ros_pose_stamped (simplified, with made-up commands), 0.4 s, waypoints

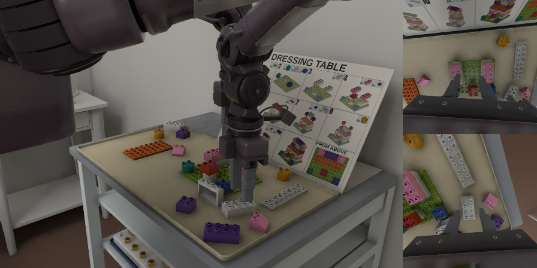R 423 -162 59, 0 0 -100, -35 -94 0, 42. L 538 -17 106, 1 0 -100, -19 -98 0, 42. Base. Camera -60 -610 422, 60 72 -35, 77 -64 0
right_pose: {position: {x: 0.4227, y: -0.1616, z: 0.0589}, orientation: {x: 0.985, y: -0.175, z: 0.000, w: 0.001}}
right_gripper: {position: 0.0415}
left_pose: {position: {x: 0.5378, y: -0.0165, z: 0.1064}, orientation: {x: -0.996, y: 0.094, z: -0.003, w: 0.001}}
left_gripper: {position: 0.0415}
base: {forward: 0.0000, left: 0.0000, turn_left: 0.000}

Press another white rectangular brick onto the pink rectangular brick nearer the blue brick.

right_pose: {position: {x: 0.4226, y: -0.1561, z: 0.0542}, orientation: {x: 0.984, y: -0.176, z: 0.001, w: 0.000}}
left_pose: {position: {x: 0.5717, y: 0.1448, z: 0.0851}, orientation: {x: -0.947, y: 0.322, z: -0.002, w: -0.001}}
base: {forward: -0.0002, left: 0.0001, turn_left: 0.000}
